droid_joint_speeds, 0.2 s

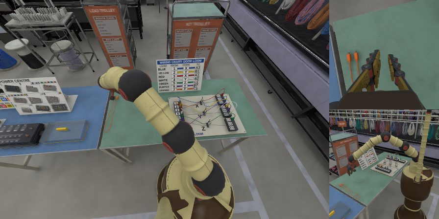R joints -34 50 1 76 -36 42 80, 757 366 133, 44 -17 -88, -36 -93 1, 19. Torso joints 277. Base. Head -13 57. Camera 48 182 894, 52 -12 -84, -22 -98 1

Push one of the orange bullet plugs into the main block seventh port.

[-0.12, 0.34, -0.02, -0.39, -0.15, -0.07, -0.08, 0.86, 0.000, 0.000, 0.000, 0.00, 0.00, 0.00]
